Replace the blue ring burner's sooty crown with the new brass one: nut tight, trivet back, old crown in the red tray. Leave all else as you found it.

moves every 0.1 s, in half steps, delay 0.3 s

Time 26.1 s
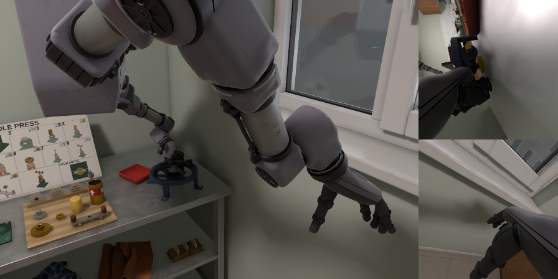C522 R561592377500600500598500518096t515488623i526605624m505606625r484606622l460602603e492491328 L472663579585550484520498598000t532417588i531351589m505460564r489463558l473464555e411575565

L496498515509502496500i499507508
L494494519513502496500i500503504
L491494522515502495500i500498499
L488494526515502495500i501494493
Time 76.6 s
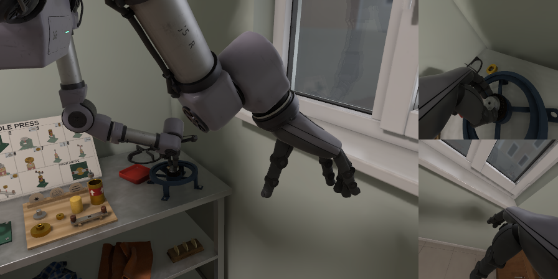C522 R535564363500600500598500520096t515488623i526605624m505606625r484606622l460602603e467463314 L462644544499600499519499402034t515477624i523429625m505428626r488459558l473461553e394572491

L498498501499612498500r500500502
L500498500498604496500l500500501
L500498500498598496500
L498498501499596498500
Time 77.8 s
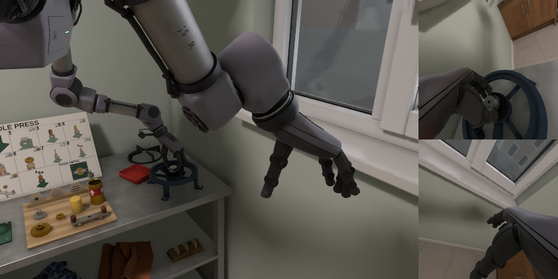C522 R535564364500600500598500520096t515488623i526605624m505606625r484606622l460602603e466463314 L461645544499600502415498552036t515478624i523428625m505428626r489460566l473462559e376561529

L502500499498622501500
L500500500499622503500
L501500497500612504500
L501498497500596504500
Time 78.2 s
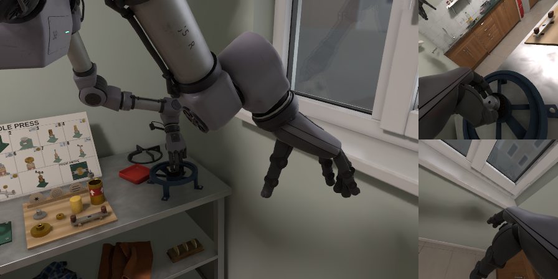C522 R535564363500600500598500520096t515488623i526605624m505606625r484606622l460602603e467463314 L461645545501600501486499599036t515478624i523428625m505428626r489460566l473462559e399562531

L501498497500566504500
hold
L500500500501508502500
hold
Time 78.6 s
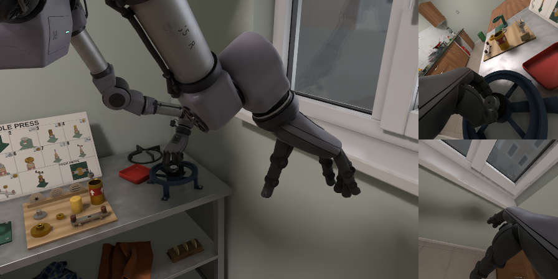C522 R535564363500600500598500520096t515488623i526605624m505606625r484606622l460602603e467463314 L461645545501600500560499580036t515478624i523428625m505428626r489460566l473462559e419563522

hold
Lt500497500i500502500m500504499
Lt500494500i499505500m500508499
Lt500491501i499508501m500510500
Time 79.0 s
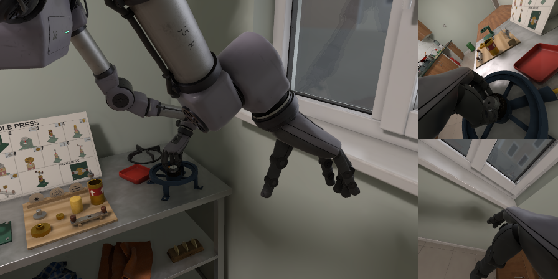C522 R535564363500600500598500520096t515488623i526605624m505606625r484606622l460602603e467463314 L461645545500600500570500571036t515478624i523428625m505428626r489460566l473462559e422563519

L500500500500496500500t500491500i499510500m500499500
L500500500500478500500t501497499i500499500m500502499
L500502500500456500500t501492497i500499499m500504497r500500497l500500497
L500502500500426500500t502493497m500505498
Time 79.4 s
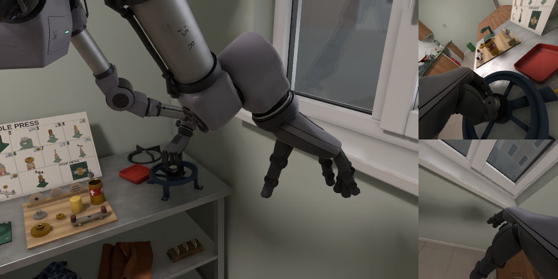C522 R535564363500600500598500520096t515488623i526605624m505606625r484606622l460602603e466463314 L461645544500600500570500571026t515474625i522434626m505432626r489460566l473462559e422563519

L496502502500400500500t502492498i500502499m500505498r500500497
L496500500500384500500t502491498i500503499m500506498r500500497l500500498
L496500500500382500500t502490498i500504499m500507498l500500498
L496500497499382498500r500500497l500500498
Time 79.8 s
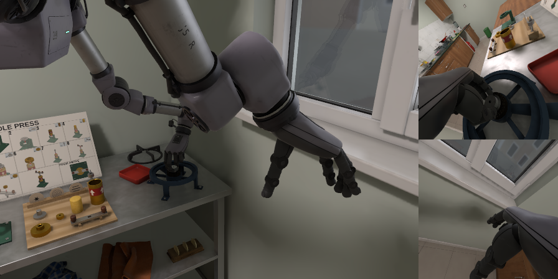C522 R535564363500600500598500520096t515488623i526605624m505606625r484606622l460602603e466463314 L461645544500600500537500593026t514473624i522432625m505431625r489460563l473462557e417562524

L496500497499384498500t503488497i500506499m500509498r500499497l500500498
L496502497499380498500t503487497l500499498
L496502497499382498500m500509497r500499497l500499498
L496502497499386498500l500499498
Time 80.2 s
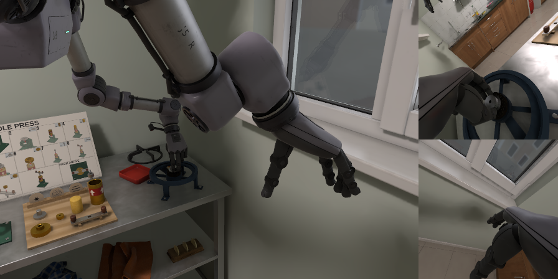C522 R535564364500600500598500520096t515488623i526605624m505606625r484606622l460602603e466463314 L461645544499600501456499590026t514473624i522433625m505432625r489460560l473462555e394562531

L497502495499392498500
L500502496502400499500r500499499l500499499
L500500496502402499500
L500500496502404499500
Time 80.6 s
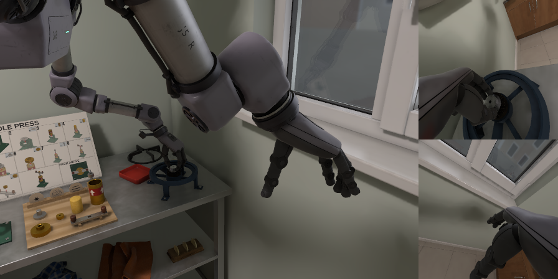C522 R535564364500600500598500520096t515488623i526605624m505606625r484606622l460602603e466463314 L461645545499600500404499529025t514473624i522433625m505432626r488458557l473461552e374561527

L502500495502404499500
L502500495502404499500
L505502496502398499500
L505502497501388502500
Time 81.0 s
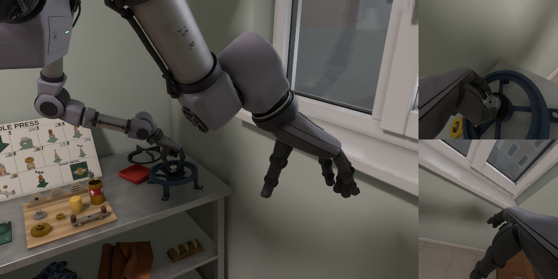C522 R535564364500600500598500520096t515488623i526605624m505606625r484606622l460602603e466463314 L461645545500600499408499460025t514473624i522433625m505432626r488457556l472460551e369566509

L505500497501384502500
L505500497502384499500
L504500500502382499500
L504500500501380502500
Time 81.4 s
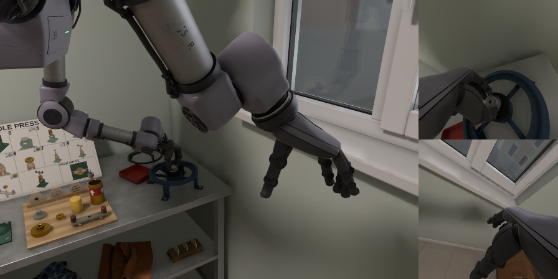C522 R535564363500600500598500520096t515488623i526605624m505606625r484606622l460602603e466463314 L461645544500600499461499408025t514473624i522434625m505432626r488457556l472460551e377570495

L505500502499382503500
L505500502500384500500
L504500503500382500500
L504500503499384503500
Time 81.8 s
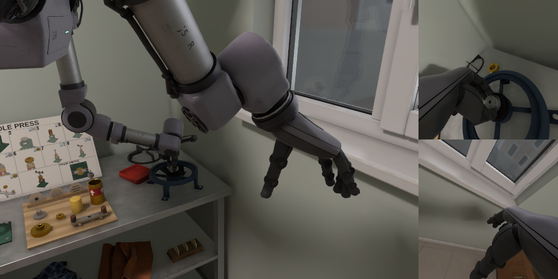C522 R535564363500600500598500520096t515488623i526605624m505606625r484606622l460602603e466463314 L461645544500600500543500410025t514473624i522434625m505432626r488457556l472460551e396572491

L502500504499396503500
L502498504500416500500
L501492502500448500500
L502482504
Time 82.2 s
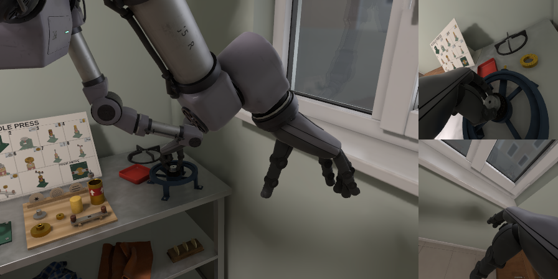C522 R535564363500600500598500520096t515488623i526605624m505606625r484606622l460602603e466463314 L461645544500600500595500470025t514473624i522434625m505432626r488457556l472460551e416569500

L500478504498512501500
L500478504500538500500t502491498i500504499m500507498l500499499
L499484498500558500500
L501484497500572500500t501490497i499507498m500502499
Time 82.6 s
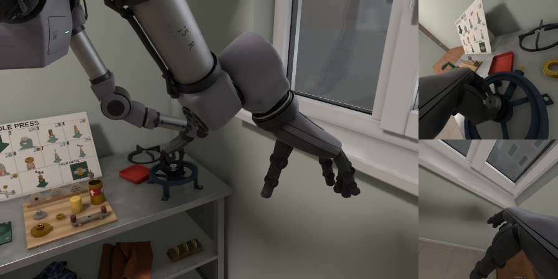C522 R535564363500600500598500520096t515488623i526605624m505606625r484606622l460602603e466463314 L461642545500600500600500499025t515473624i522433625m505432626r488457556l472460551e422567506

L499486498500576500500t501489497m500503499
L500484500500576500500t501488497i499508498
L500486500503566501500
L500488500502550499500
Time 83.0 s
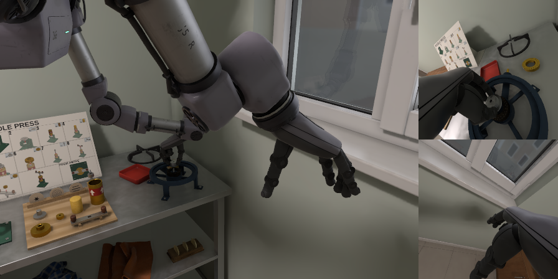C522 R535564363500600500598500520096t515488623i526605624m505606625r484606622l460602603e466463314 L461639545500600499590499457022t516472624i522433625m505436624r488457556l472459550e415569500

L499492498502530499500
L498496501500512500500
hold
hold
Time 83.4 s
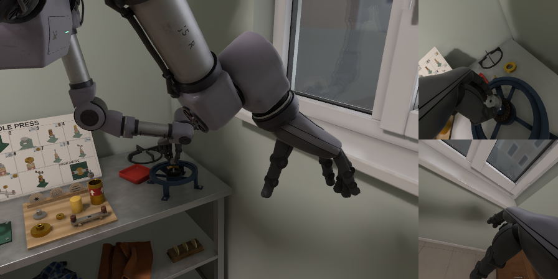C522 R535564363500600500598500520096t515488623i526605624m505606625r484606622l460602603e467463314 L461636545500600500564500424022t516471624i522433625m505436625r488457556l472459550e405572494

L499494498502514499500
L497490495502532499500
L487490482500560500500
L478490471500584500500t500489497m500504499
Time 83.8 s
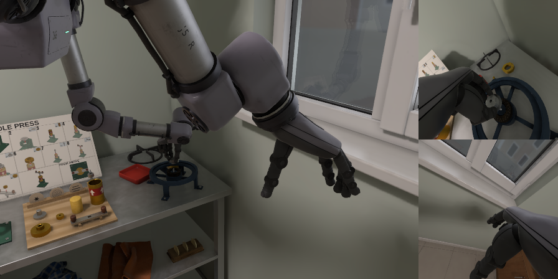C522 R535564363500600500598500520096t515488623i526605624m505606625r484606622l460602603e466463314 L461636545500600500562500421022t515471624i522433625m505436625r488457556l472459550e403572494

L464492457500598500500
L459492446499600498500
L451494432499602498500
L444498422499604498500
